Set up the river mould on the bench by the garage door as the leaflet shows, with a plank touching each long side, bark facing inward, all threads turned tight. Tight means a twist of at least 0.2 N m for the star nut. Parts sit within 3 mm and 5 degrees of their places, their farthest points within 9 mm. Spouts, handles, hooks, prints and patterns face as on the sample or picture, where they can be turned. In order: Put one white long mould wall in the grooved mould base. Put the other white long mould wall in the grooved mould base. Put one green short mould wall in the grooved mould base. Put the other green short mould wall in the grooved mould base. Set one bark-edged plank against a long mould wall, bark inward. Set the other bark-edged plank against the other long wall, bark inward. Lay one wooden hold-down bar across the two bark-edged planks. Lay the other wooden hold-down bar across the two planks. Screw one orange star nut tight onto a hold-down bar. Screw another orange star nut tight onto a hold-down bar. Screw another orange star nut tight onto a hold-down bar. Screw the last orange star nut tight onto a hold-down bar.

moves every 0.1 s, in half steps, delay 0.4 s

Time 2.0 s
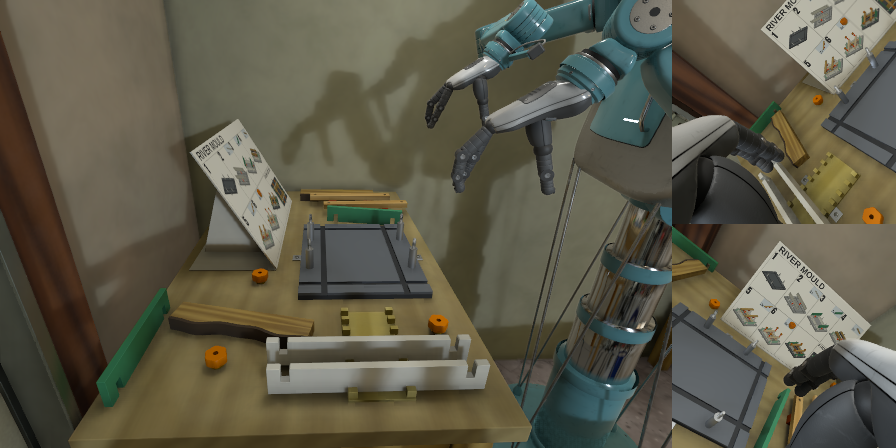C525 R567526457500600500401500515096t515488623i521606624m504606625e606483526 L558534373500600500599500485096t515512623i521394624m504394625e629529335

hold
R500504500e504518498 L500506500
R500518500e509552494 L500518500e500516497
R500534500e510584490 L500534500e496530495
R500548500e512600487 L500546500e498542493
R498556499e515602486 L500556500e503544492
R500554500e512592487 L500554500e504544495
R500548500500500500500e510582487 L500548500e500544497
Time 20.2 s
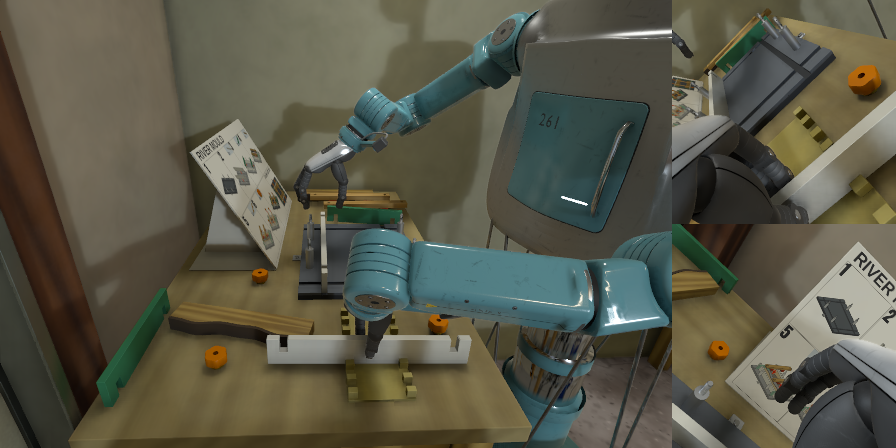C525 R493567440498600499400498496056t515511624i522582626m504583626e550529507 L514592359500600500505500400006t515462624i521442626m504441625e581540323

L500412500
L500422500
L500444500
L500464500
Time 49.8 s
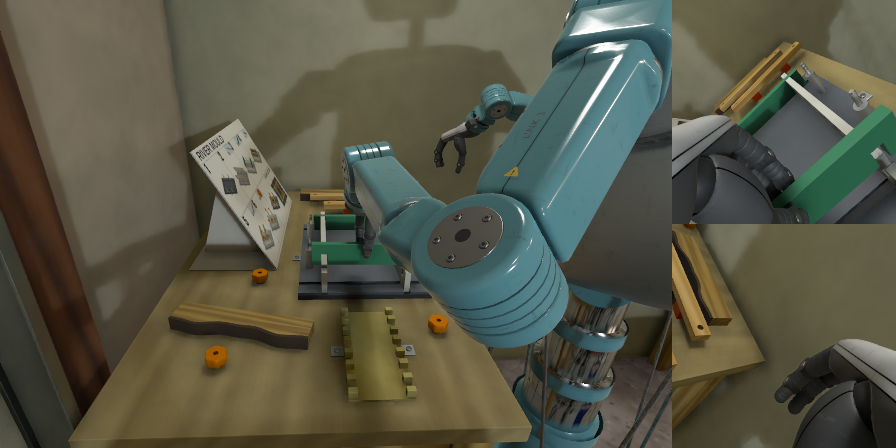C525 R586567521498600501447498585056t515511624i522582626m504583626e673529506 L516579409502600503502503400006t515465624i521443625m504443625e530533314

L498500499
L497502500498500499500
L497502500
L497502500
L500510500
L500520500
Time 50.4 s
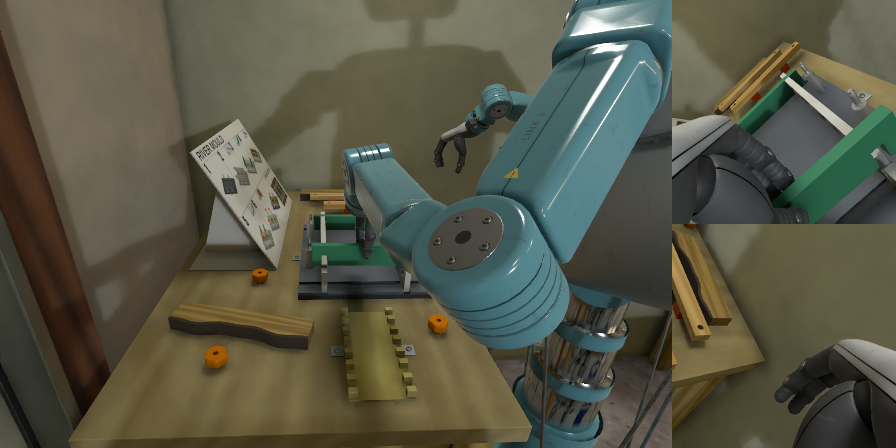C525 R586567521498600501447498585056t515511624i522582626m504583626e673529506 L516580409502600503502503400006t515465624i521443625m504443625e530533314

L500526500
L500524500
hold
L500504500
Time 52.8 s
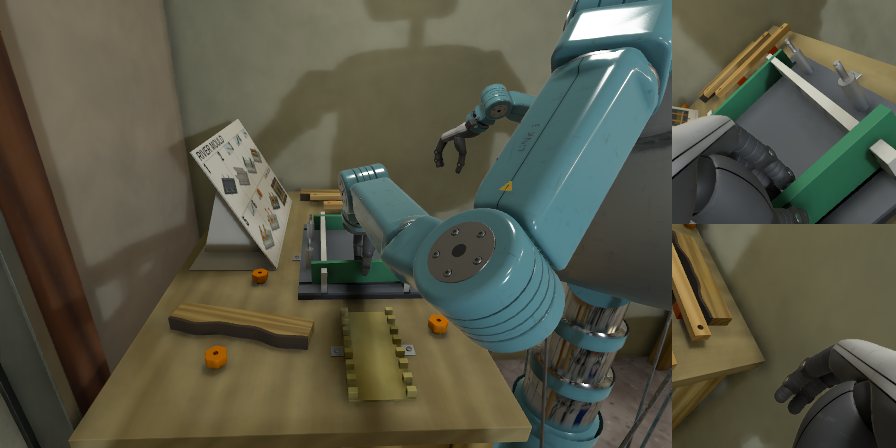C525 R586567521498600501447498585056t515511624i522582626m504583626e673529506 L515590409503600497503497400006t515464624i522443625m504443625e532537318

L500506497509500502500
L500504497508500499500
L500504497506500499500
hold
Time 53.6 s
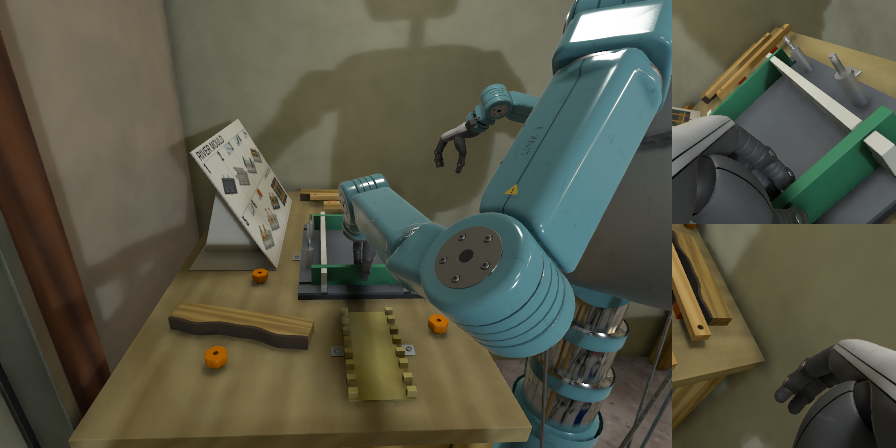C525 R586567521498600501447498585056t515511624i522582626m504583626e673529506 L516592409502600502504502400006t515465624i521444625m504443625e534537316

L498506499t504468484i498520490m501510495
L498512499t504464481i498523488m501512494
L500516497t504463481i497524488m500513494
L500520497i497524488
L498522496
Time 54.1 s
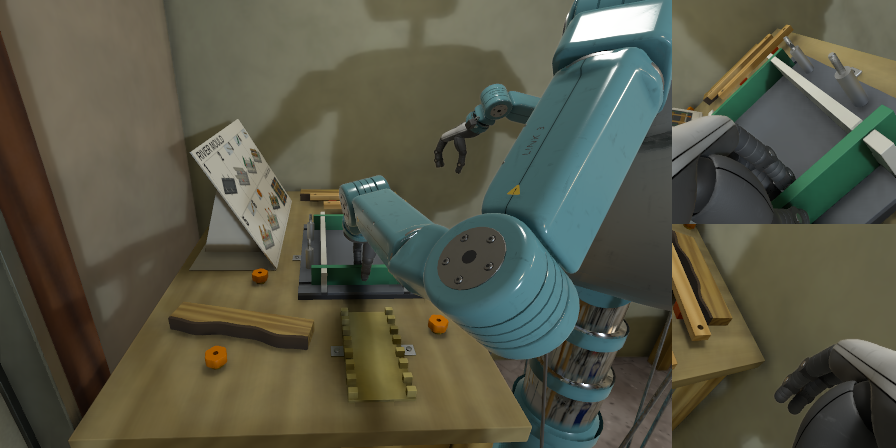C525 R586567521498600501447498585056t515511624i522582626m504583626e673529506 L515592409502600503504503400006t515465624i522444625m504443625e534537315

L498522496t505463480i498525487m502513494
hold
hold
L498512499498500499500
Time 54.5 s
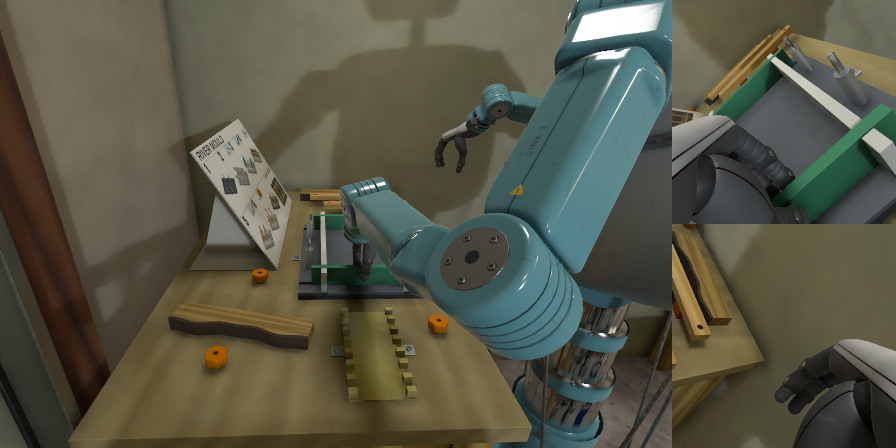C525 R586567521498600501447498585056t515511624i522582626m504583626e673529506 L516592409502600504504504400005t515464624i522445625m503444625e534537315

L498506499t504471487i499519491m500510495
L497504500t501490497i500507498m500504499e506506502
L497502500500500500500t500501500i500499500m500499500
Lt500501500
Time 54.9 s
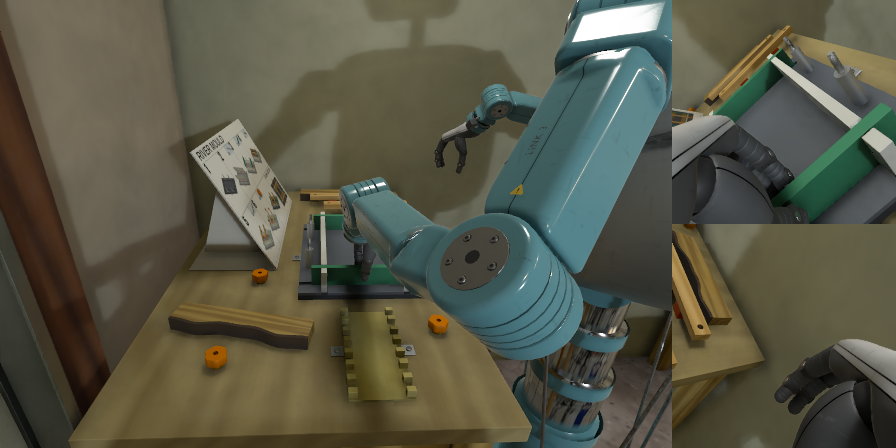C525 R586567521498600501447498585056t515511624i522582626m504583626e673529506 L515592409502600504504504400005t515464624i521444625m505444625e534537315

L498500499t500501499i500498499m500498499
L500490500t500501500i500498500m500498500
L500474500t500502500i500497500m500497500
L499446502t500508500i500492500m500492500
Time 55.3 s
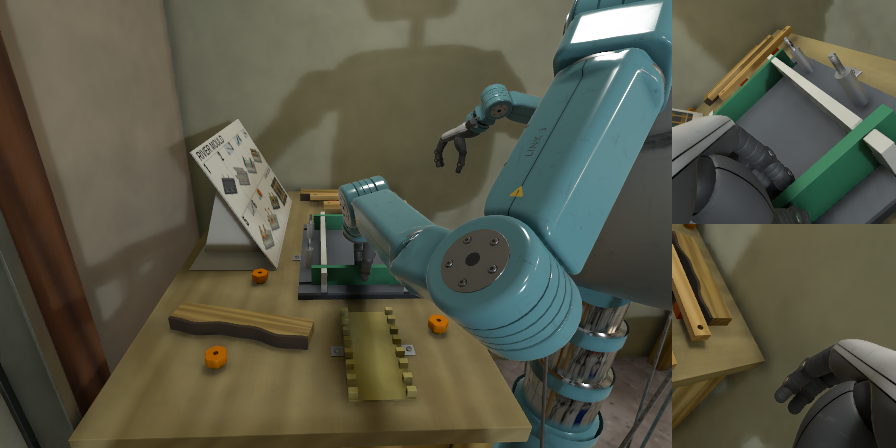C525 R586567521498600501447498585056t515511624i522582626m504583626e673529506 L515592409502600504504504400009t515466624i521443625m505443625e535537315

L500424500t500512500i500487500m500486500
L500412500t500516500i500483500m500483500
L500416500t500516500i500484500m499484500
L500436500i500489500
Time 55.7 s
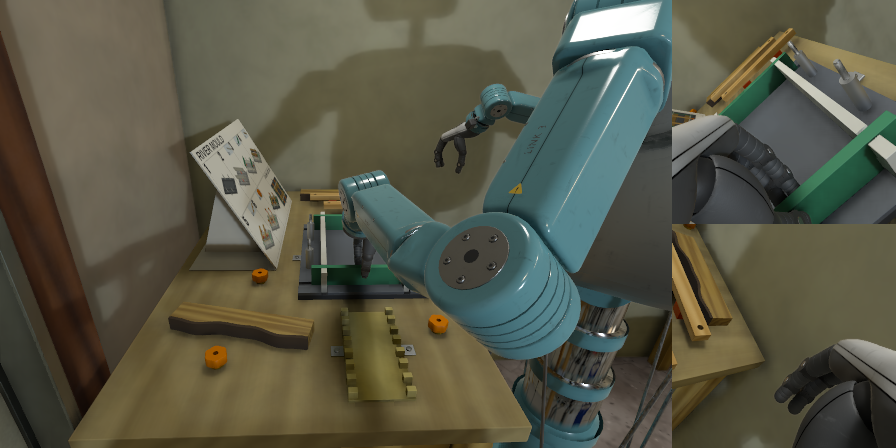C525 R586567521498600501447498585056t515511624i522582626m504583626e673529506 L515586409502600504504504400016t515469624i521439625m505439625e533535314

L500460500
L500482500
hold
L500500500
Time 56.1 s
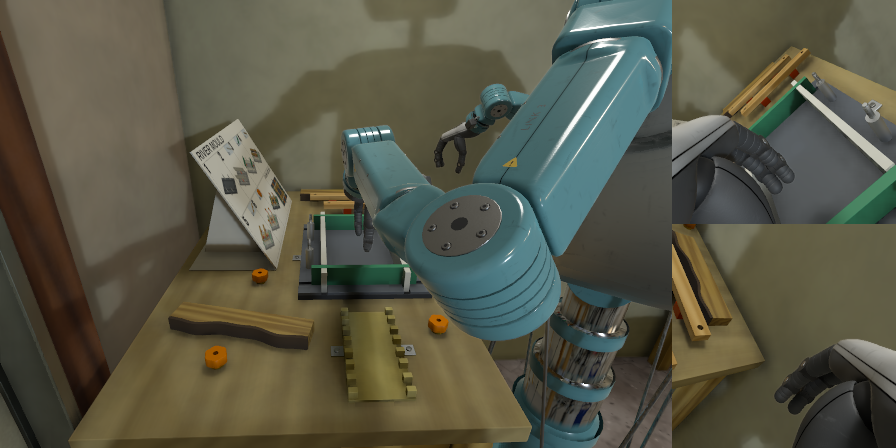C525 R586567521498600501447498585056t515511624i522582626m504583626e673529506 L515570409502600504504504400052t515487624i521420625m504419625e528529313

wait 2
B503499504
B510498517
B519497535
B527496551
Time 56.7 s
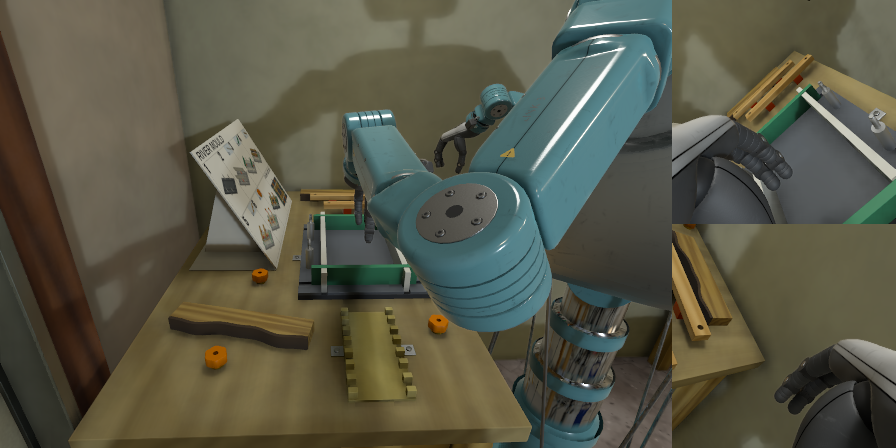C525 R586567521498600501447498585056t515511624i522582626m504583626e673529506 L515567409502600504504504400057t515489624i521418625m504418625e527528313

B533495559
B534495560
B530496554
B522497542
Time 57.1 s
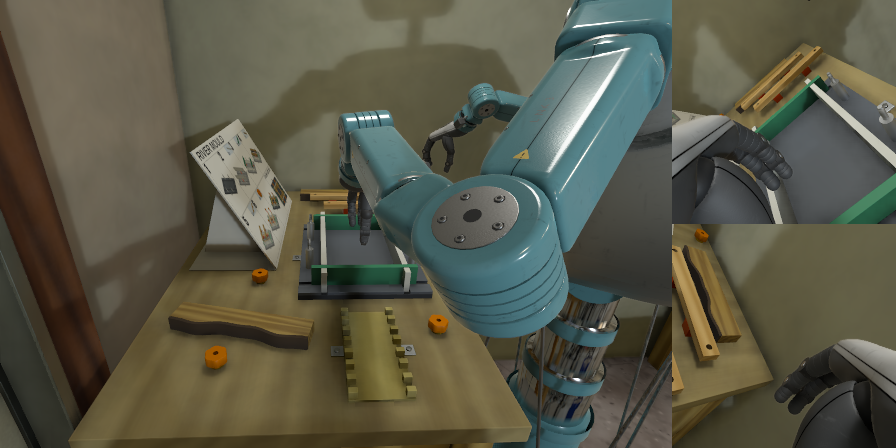C525 R570567523498600501439498579056t515511624i522582626m504583626e657529516 L510567405501600504513504401057t515489624i521418625m504418625e530528310

B512498524
hold
hold
hold
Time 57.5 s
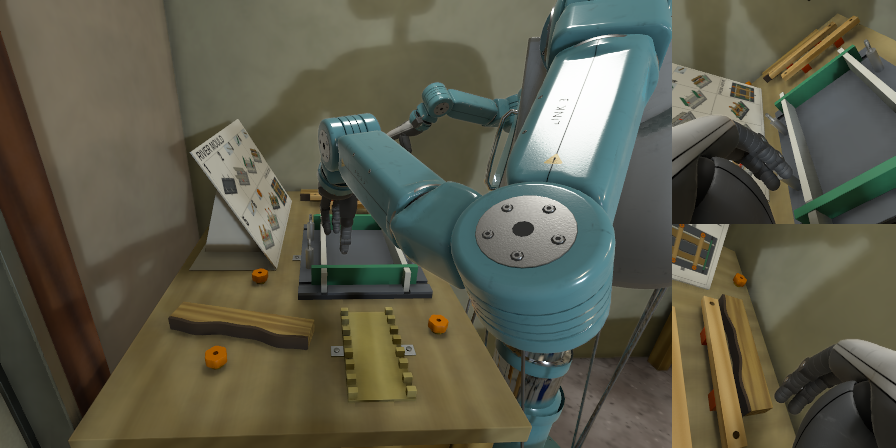C525 R540567523499600500427499569056t515511624i522582626m504583626e628529529 L500567396501600504529504404057t515489624i521418625m504418625e536528306

hold
hold
hold
hold
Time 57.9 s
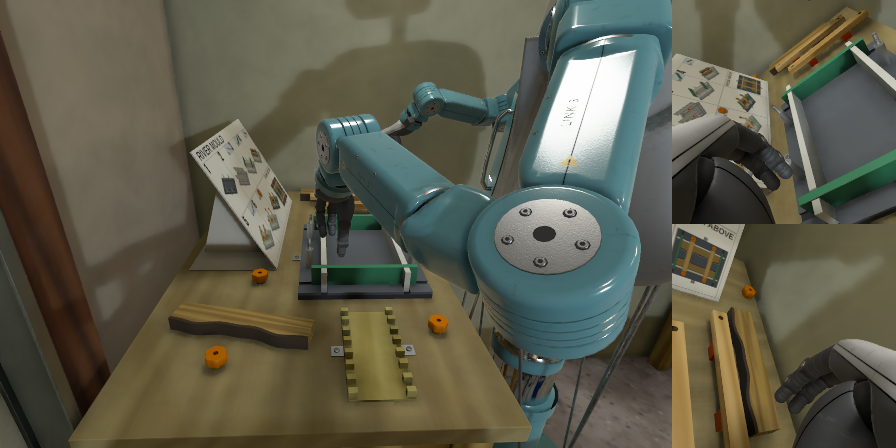C525 R539567522498600500426498568056t515511624i522582626m504583626e626529530 L500567395501600504530504405057t515489624i521418625m504418625e537528306

L489506494500504500500
L476512489500508500500
L457524481499516502500
L439534472497522500500
L422544465497528500500
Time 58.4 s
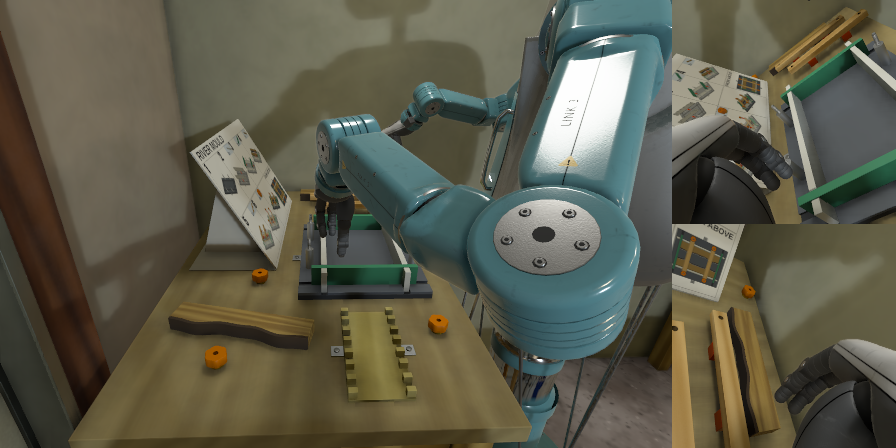C525 R539567522498600500426498568056t515511624i522582626m504583626e626529530 L500567395501600504530504405057t515489624i521418625m504418625e537528306

L414548461497530500500
L411548459496532502500
L411548459498532503500
L417546461498530503500
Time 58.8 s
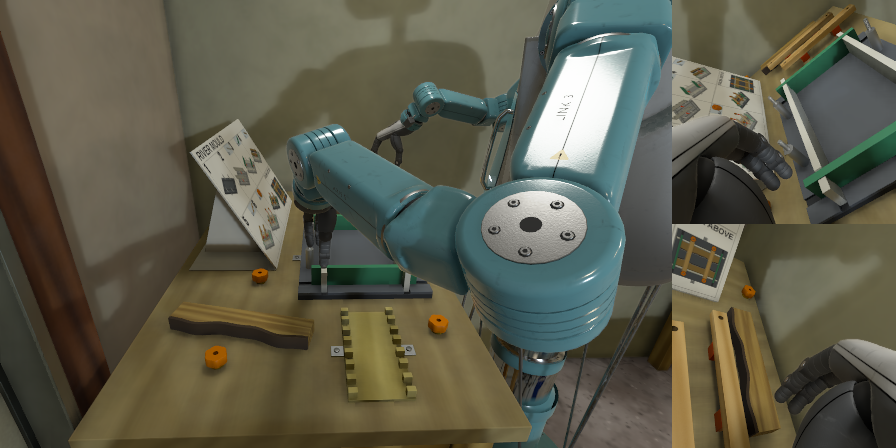C525 R539567522498600500426498568056t515511624i522582626m504583626e626529530 L490573391501600503517502402057t515489624i521418625m504418625e532527308

L428540466498526503500
L448528476498520503500
L467518483499512502500
L484510491497506500500
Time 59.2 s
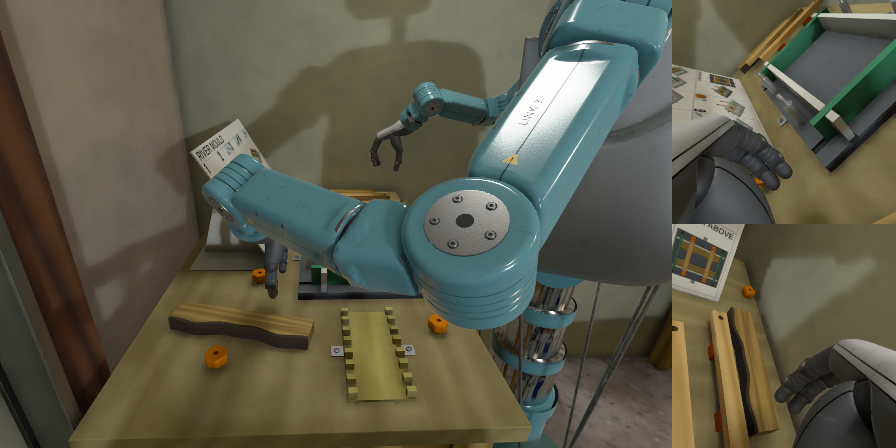C525 R539567522498600501426498568056t515511624i522582626m504583626e626529530 L471583382501600501495502400057t515489624i521418625m504418625e523531320

hold
hold
hold
hold
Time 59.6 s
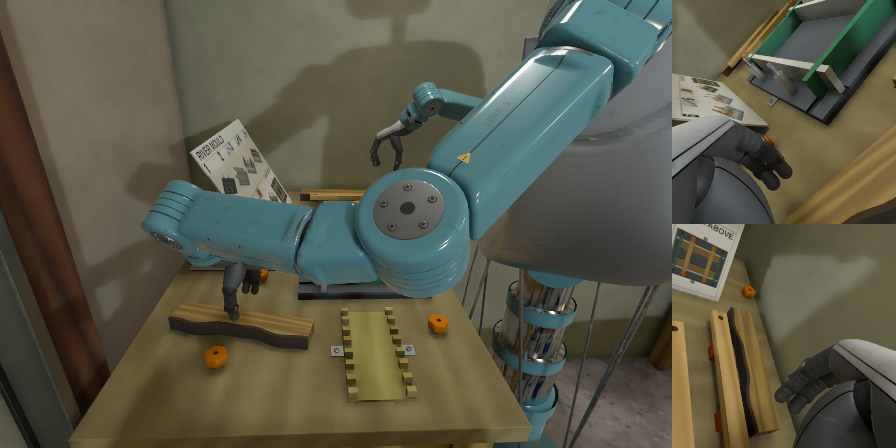C525 R538567522498600501426498568056t515511624i522582626m504583626e626529530 L462588378500600501482501402057t515489624i521418625m504418625e517531328

hold
L500500497
hold
hold
hold
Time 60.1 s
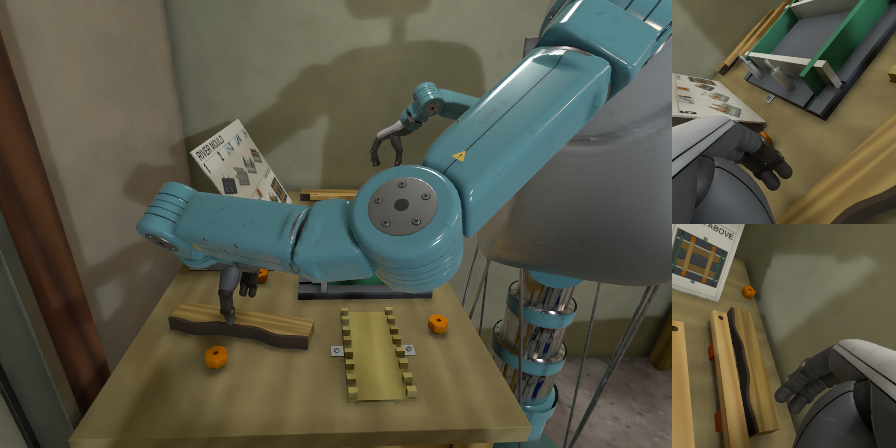C525 R539567522498600500426498568056t515511624i522582626m504583626e626529530 L461589378500600500481500402057t515489624i521418625m504418625e517531328

L500510500
L502520501
L500530503
L500538503t500496500i500503500m500502500
L500534500t500494500i500505500m500505500
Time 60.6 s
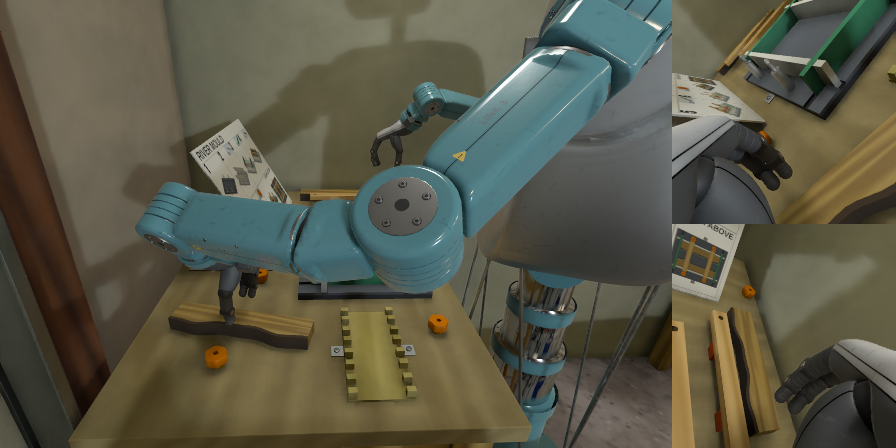C525 R539567522498600500426498568056t515511624i522582626m504583626e626529530 L461589377500600500481500402057t515489624i521418625m504418625e517531328

L501526498
L500514500t500495500i500505500m500505500
Lt500496500i500505500m500505500
hold
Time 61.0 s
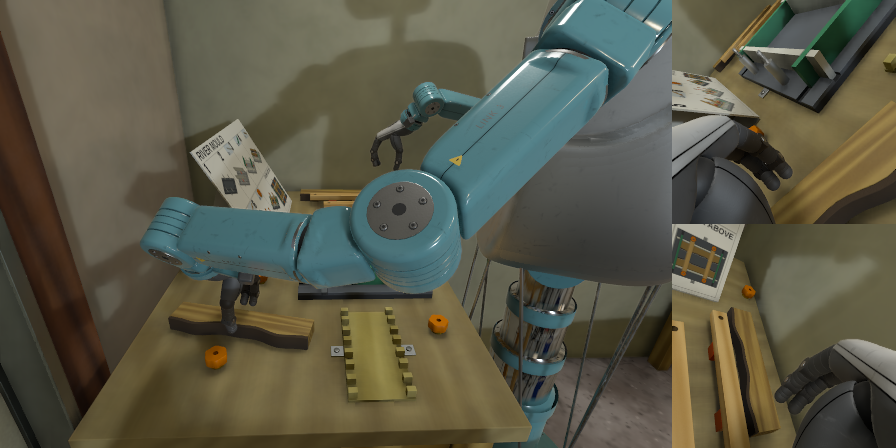C525 R539567522498600500426498568056t515511624i522582626m504583626e626529530 L462595378500600500481500402054t515488624i521419625m504419625e518533331

Lt500497500i500504500m500504500
Lt500498500i500501500m500501500
Lt500490499i500505499m500502499
Lt501483497i500509498m500504499
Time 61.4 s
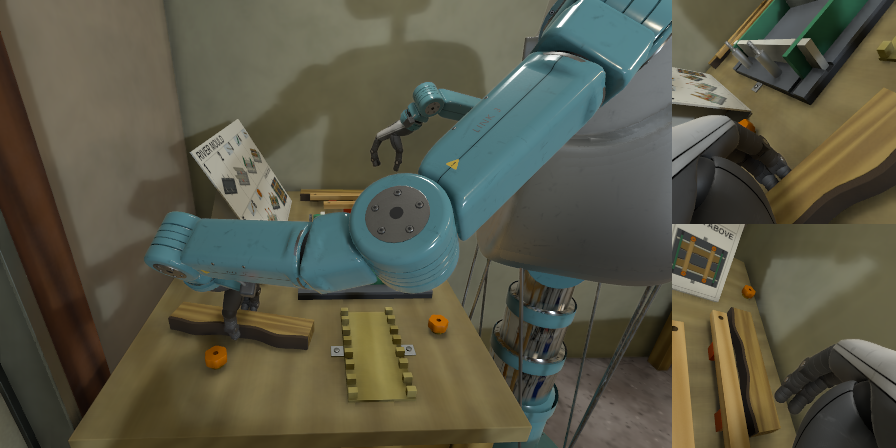C525 R539567522498600500426498568056t515511624i522582626m504583626e626529530 L462598378500600500481500402042t515482624i521426625m504425625e518534331

Lt501482497i500510498m500505499
Lt501482497i500512498m500507499
L500498500t501482496
L500492500
L500482500
L500468500502498501500
L500460500
L500464500500500500500
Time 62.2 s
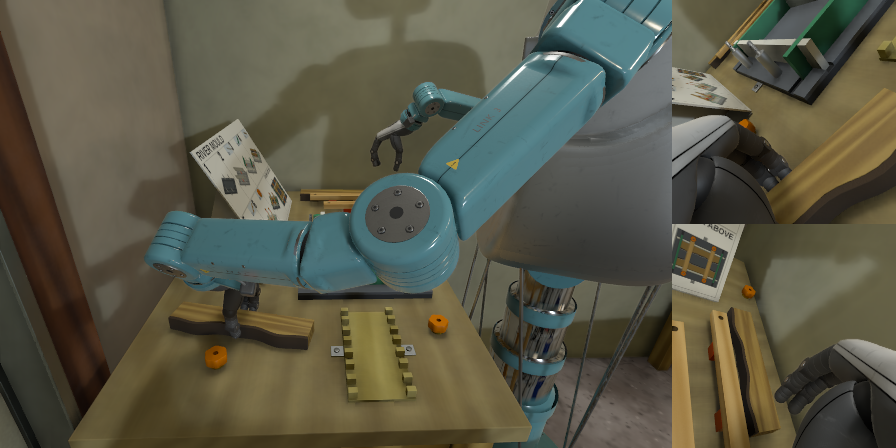C525 R538567522498600500426498568056t515511624i522582626m504583626e626529530 L462598378500600500481500402039t515480624i521427625m504426626e518534331

L498474499
L500486500
hold
L500498500
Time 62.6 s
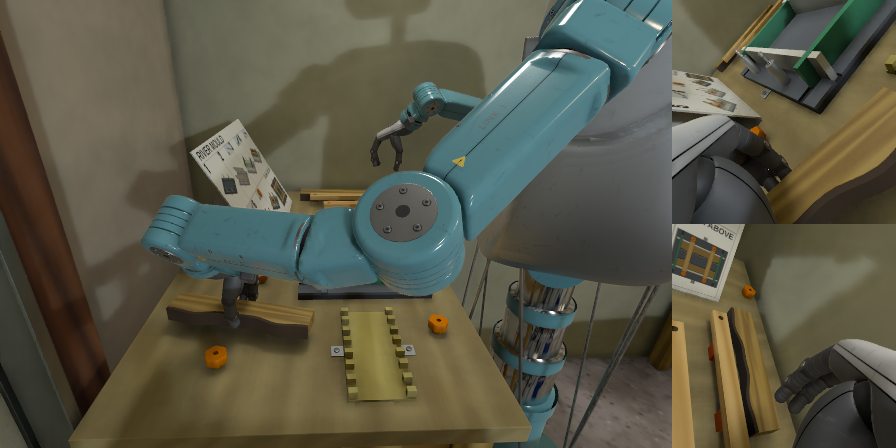C525 R539567522498600500426498568056t515511624i522582626m504583626e626529530 L462591378500600500482500402038t515480624i521427625m504426626e518532328

hold
hold
L513494502
L528490503
L551480508500504500500
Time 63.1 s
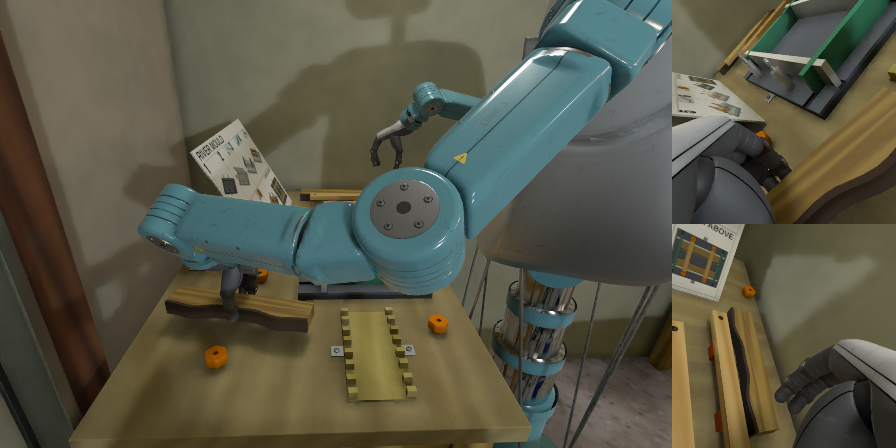C525 R539567522498600500426498568056t515511624i522582626m504583626e626529530 L461589378500600500482500402038t515480624i521427625m504426626e518531328

L573472516501508498500
L587464530501516498500
L588460543501526498500
L578460560500536497500
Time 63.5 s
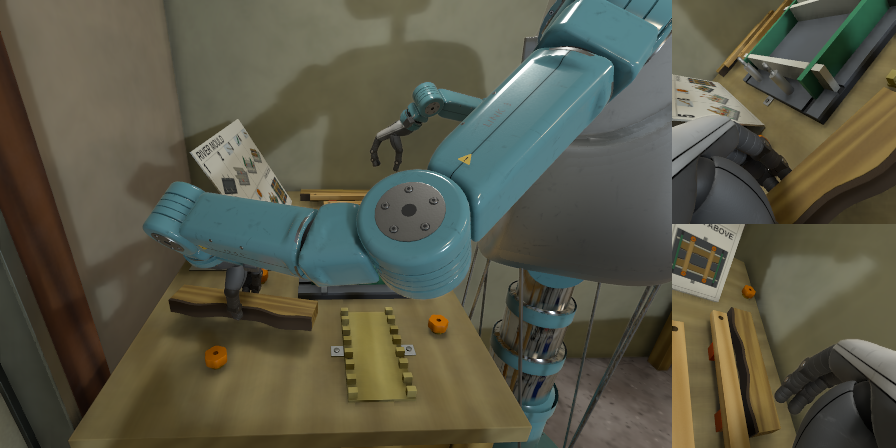C525 R538567522498600500426498568056t515511624i522582626m504583626e626529530 L465588378500600500482500402038t515480624i521427625m504426626e521531323

L565460573500542497500
L556462579500548497500
L551464580500550497500
L549470578500550497500
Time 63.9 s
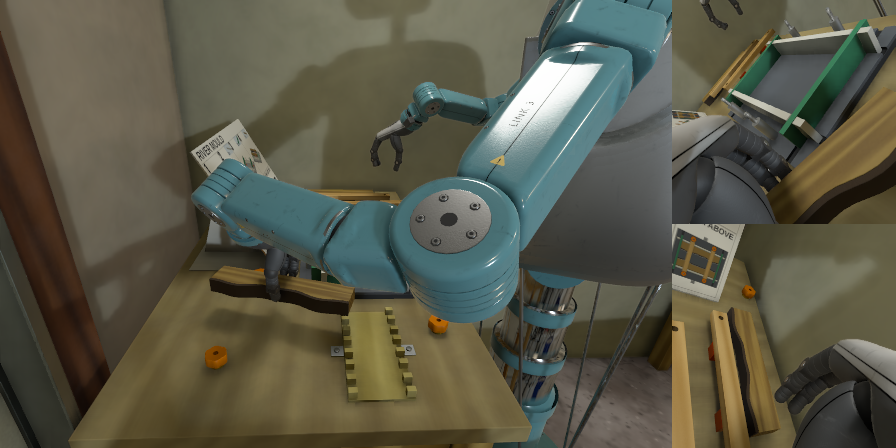C525 R539567522498600500426498568056t515511624i522582626m504583626e626529530 L483580385500600500468500405038t515480624i521427625m504426626e524530318

L549478578498548496500
L548490580497548498500
L548502580498548499500
L549510578500548497500
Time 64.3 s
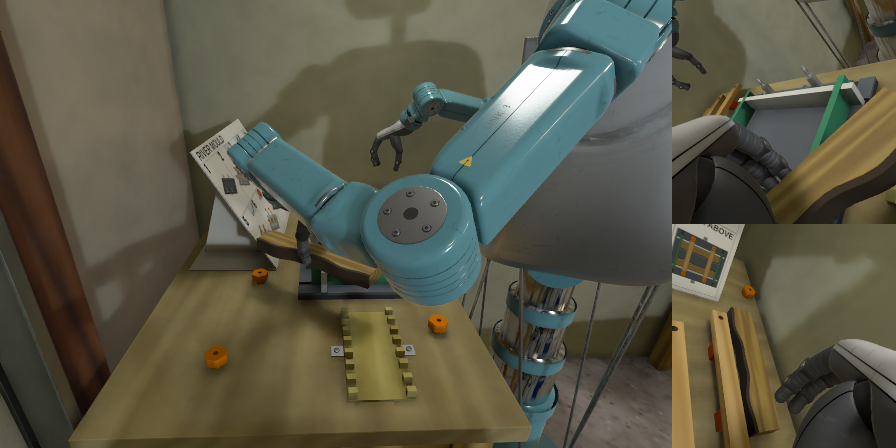C525 R538567522498600501426498568056t515511624i522582626m504583626e626529530 L493574399501600499441500419038t515480624i521427625m504426626e519533327

L549512578500548497500t502482496m501508497
L551512580498548499500e484488595
L549514578497546500500e489482596
L542518568499542502500e496482589
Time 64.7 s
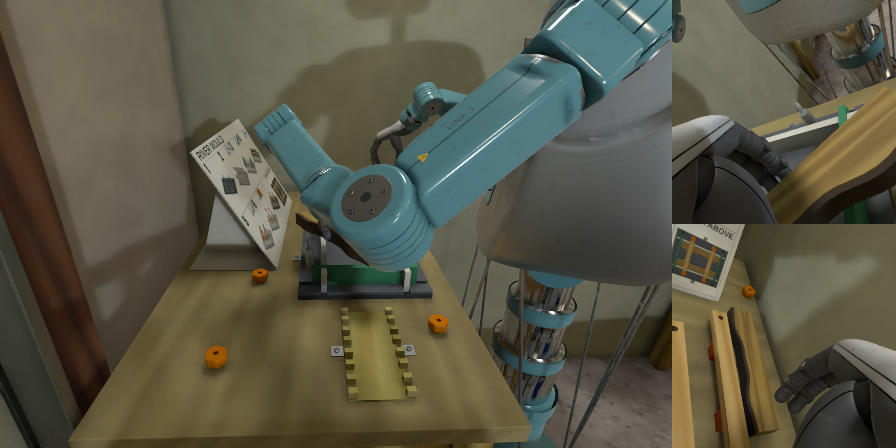C525 R538567522498600501426498568056t515511624i522582626m504583626e626529530 L505572418502600497414500448038t515480624i521427625m504426626e513536351

L536520556500534500500e500482574
L523522537500522500500e500486547
L511522518500512500500
L504514505
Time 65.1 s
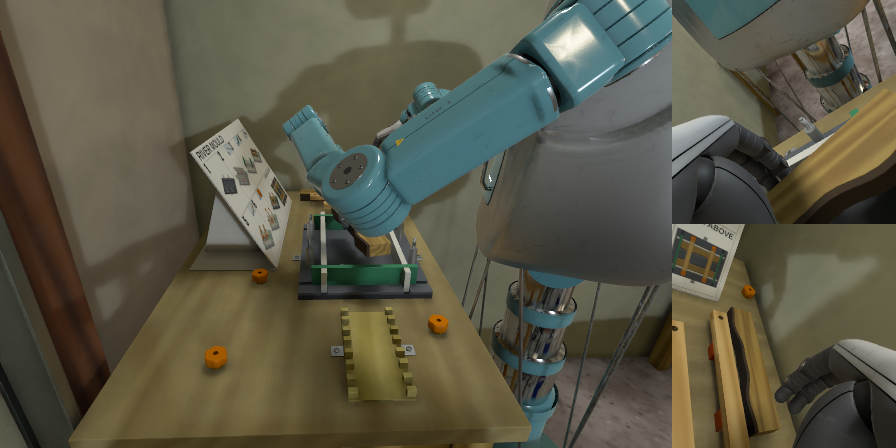C525 R538567522498600501426498568056t515511624i522582626m504583626e626529530 L515575434502600494402500481038t516480624i521427625m505427625e511533372

hold
hold
hold
L502506501
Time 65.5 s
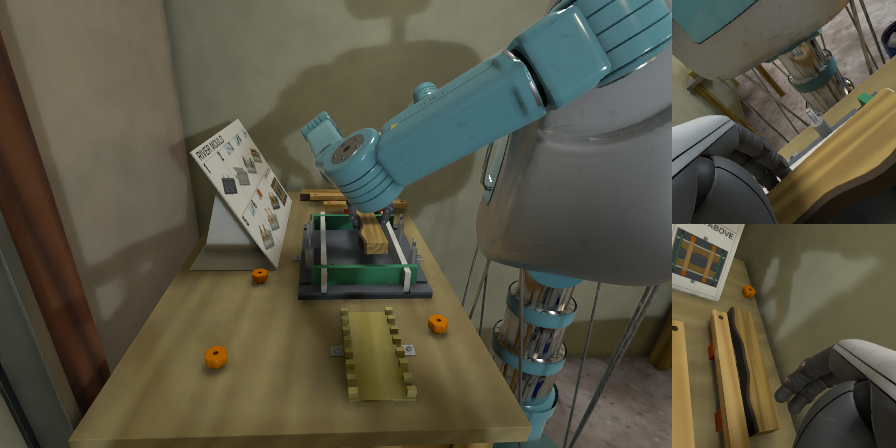C525 R538567522498600500426498568056t515511624i522582626m504583626e626529530 L520580441501600493400500495038t516480624i521427625m505427625e511532379

L502514501
L500518503
L501516506e498494509
L500512507e494490508
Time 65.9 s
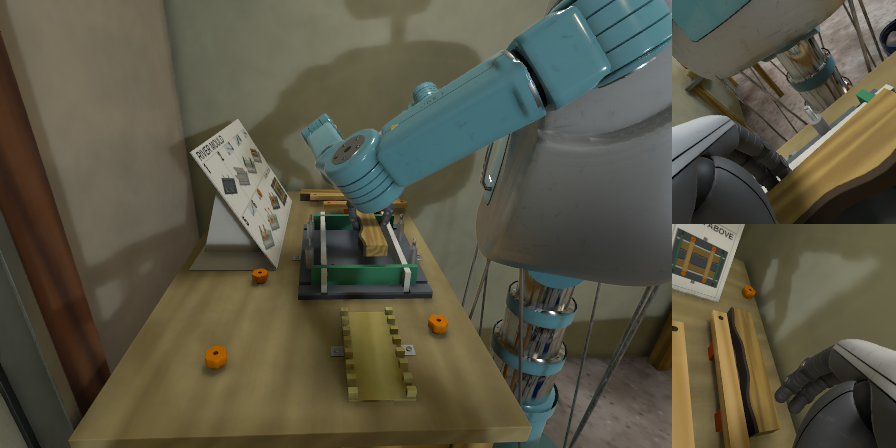C525 R538567522498600500426498568056t515511624i522582626m504583626e626529530 L520580441501600494400500495038t516480624i521427625m505427625e511532379

L500508507502500501500e495492504
L500508503507500500500e498500493
L501512498510500500500
L501516496510500500500
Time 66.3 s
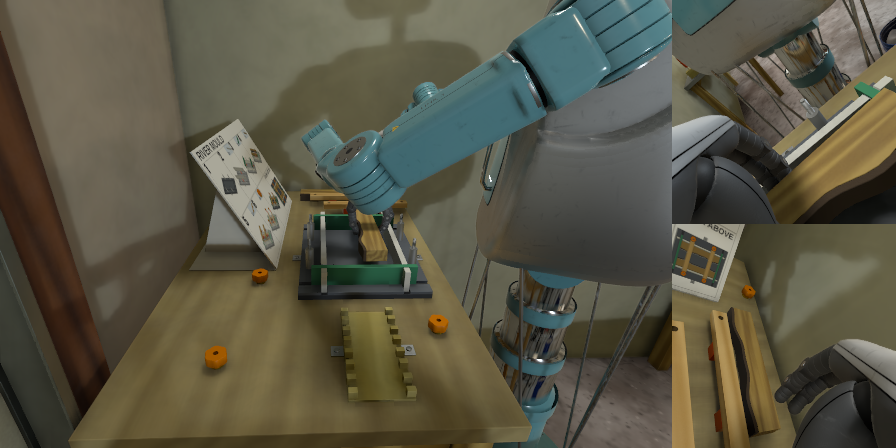C525 R538567522498600501426498568056t515511624i522582626m504583626e626529530 L520584441501600493400500495038t516480624i521427625m505427625e512531380

L501518496
L500522497
L500526497
L501526498
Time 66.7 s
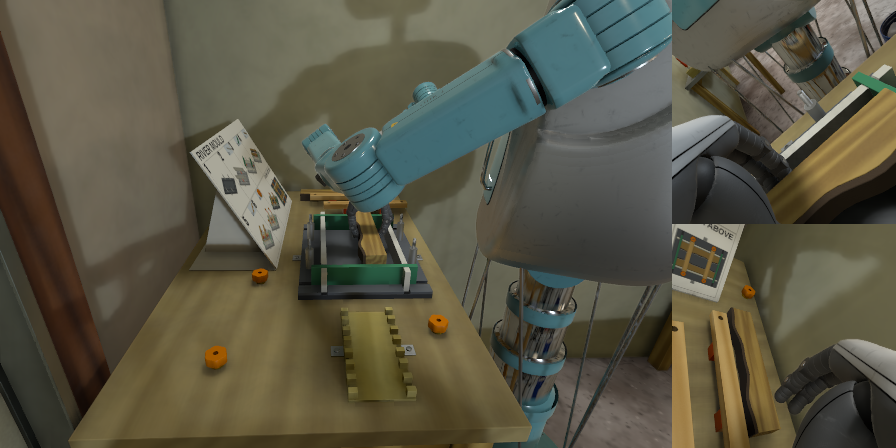C525 R539567522498600501426498568056t515511624i522582626m504583626e626529530 L520587442501600498400501495038t517480624i522427625m505427625e512532378

L500520500t500482496m500507498
L500510500
L500504500
hold
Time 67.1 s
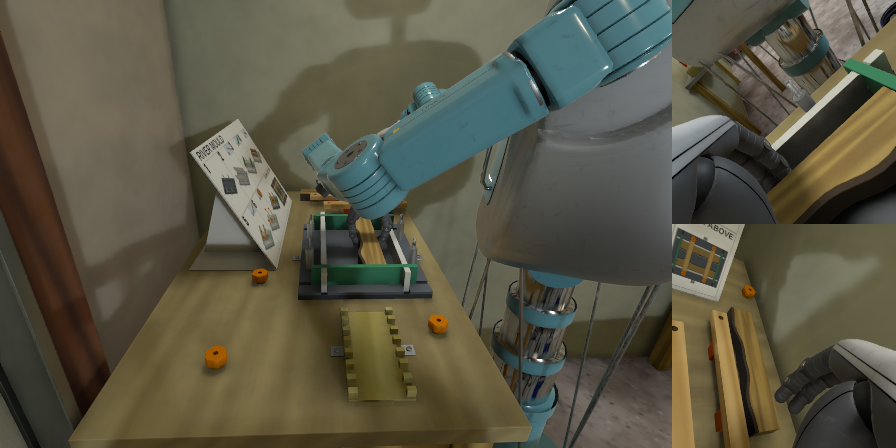C525 R539567522498600500426498568056t515511624i522582626m504583626e626529530 L520592441501600500400501495038t516480624i522427625m505427625e513534377

hold
L500500500t500491498i499506499m500503499
L500498500t501500500i500501500m500501500
L499496502t500501500i500499500m500499500
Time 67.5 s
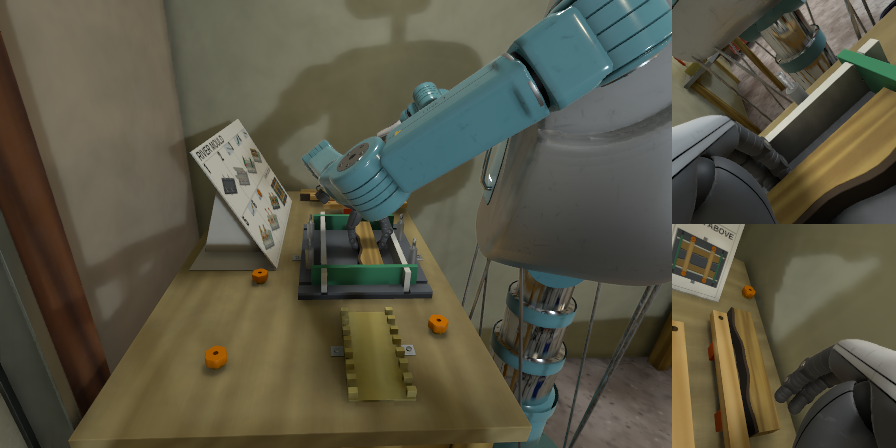C525 R539567522498600500426498568056t515511624i522582626m504583626e626529530 L520594441501600500400501495038t516480624i521427625m505427625e513534378

L499492502
L497484500t499500500i500499500m500498500
L498474499t500501500i500498500m500498500
L497460498t500507500i500491500m500493500
L497450498t500502500i500496500m500498500
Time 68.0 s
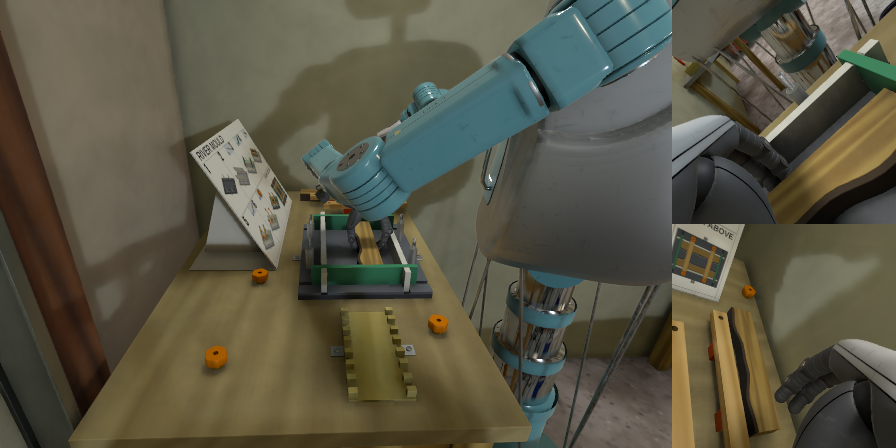C525 R539567522498600500426498568056t515511624i522582626m504583626e626529530 L520593441500600500400500495042t516483624i521426626m504426625e513534378

L504460501t499506500i500493500m500493500
L514478501500500500500t499509500i500491500m500490500
L522490501t499515500i500486500m500485500
L522498501t500517500i500484500m500483500
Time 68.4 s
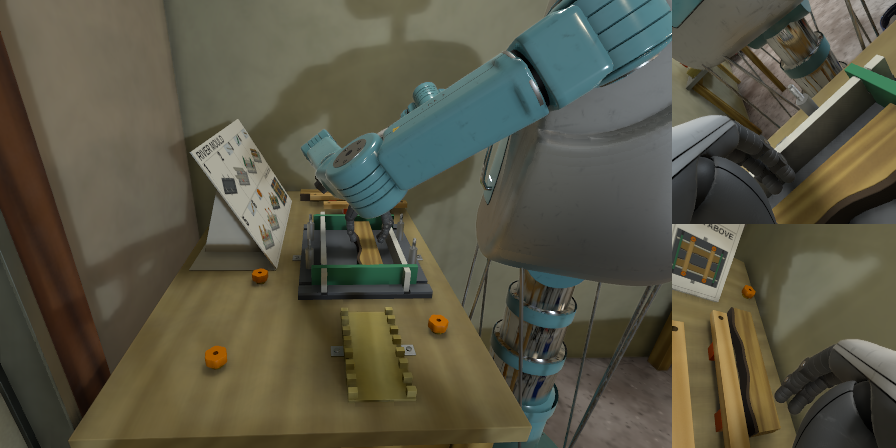C525 R539567522498600500426498568056t515511624i522582626m504583626e626529530 L519585441500600500400500495052t516486624i521419626m504421625e511532376

L522506501t500518499i500484499m500482500
L519514501i500489498
L514530501
L510542500
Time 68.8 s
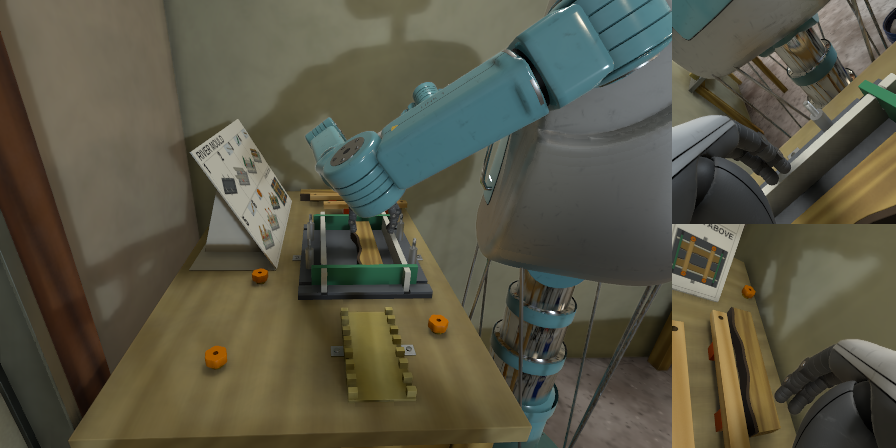C525 R539567522498600500426498568056t515511624i522582626m504583626e626529530 L523582441500600500400500495080t515500625i522405626m504406626e511532375

L512544501
L517538500
L526524502
L536510502
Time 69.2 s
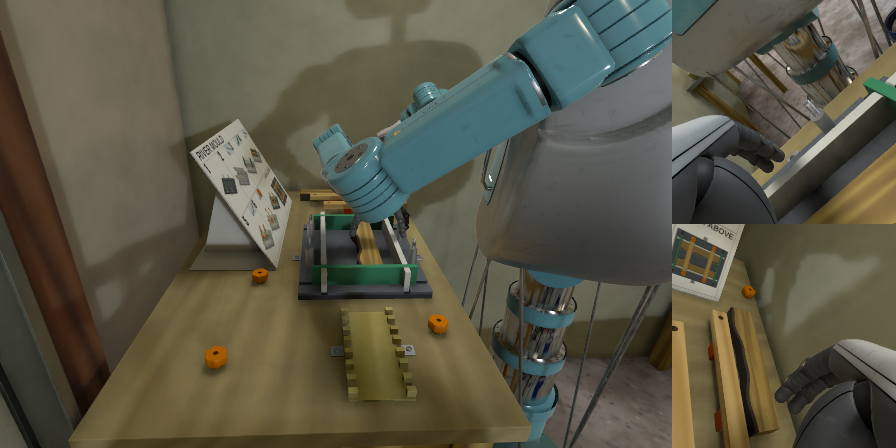C525 R539567522498600500426498568056t515511624i522582626m504583626e626529530 L526588442500600500400500495096t515512623i522395624m504394626e513535376

L532502501
L524500501
L517500500
L514500501t500495501i500503501m500503499
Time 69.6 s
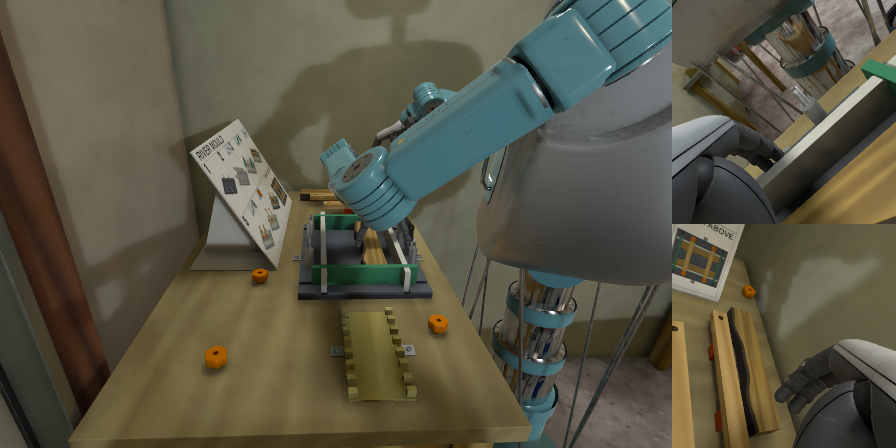C525 R538567522498600500426498568056t515511624i522582626m504583626e626529530 L531593442500600500400500495096t515513622i522394624m504394626e516538376

L504500501t500495502m500503500
L494498501t500495502
L487496500t500495501
L488498499t500495501
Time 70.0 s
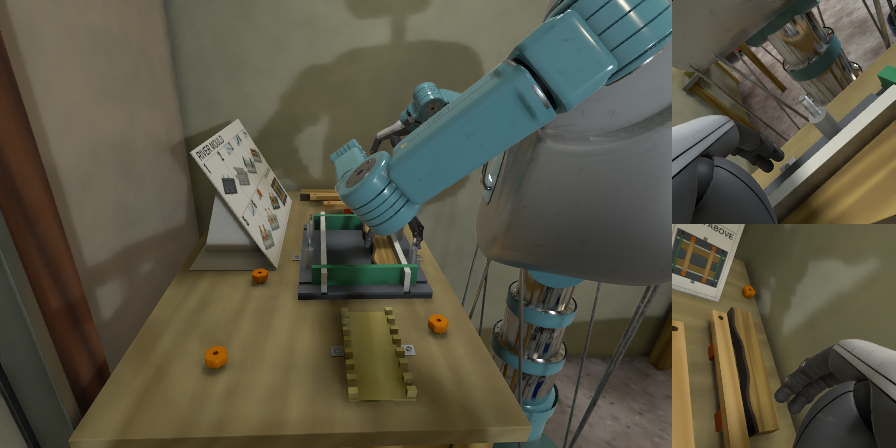C525 R538567522498600500426498568056t515511624i522582626m504583626e626529530 L535593442500600500400500495096t515513622i522394624m504394626e517539375

L493498500t500498500
Lt500502500
hold
Lt500502500
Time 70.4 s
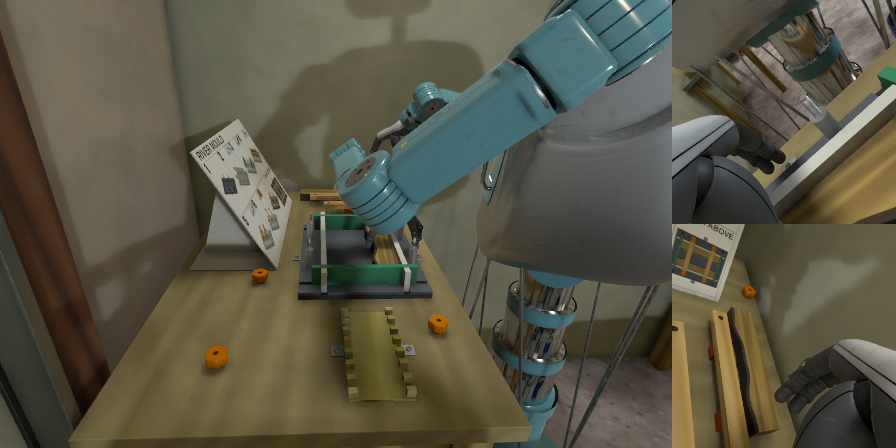C525 R539567522498600500426498568056t515511624i522582626m504583626e626529530 L533593442500600500400500495095t515507624i522397625m504397625e516539375

Lt500501500
L500494500
L500482500
L500460500e484484495
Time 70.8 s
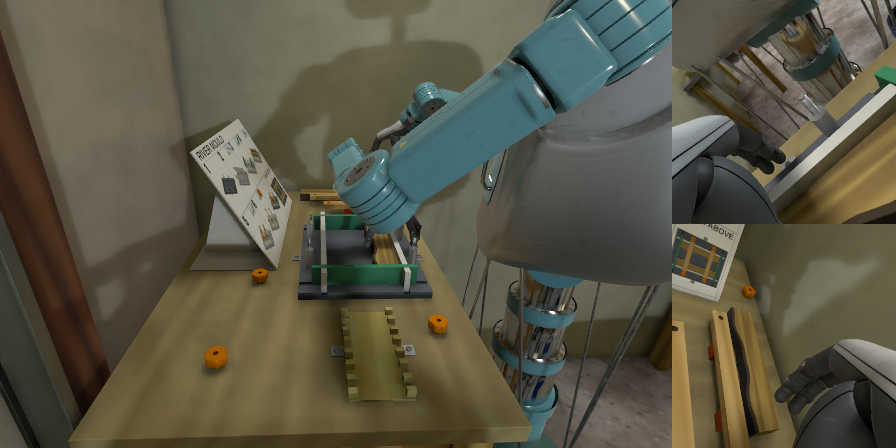C525 R539567522498600500426498568056t515511624i522582626m504583626e626529530 L533592442500600500400500495096t515509624i522397625m504397626e516538375

L500434500
L498416499
L498410499
L500422500
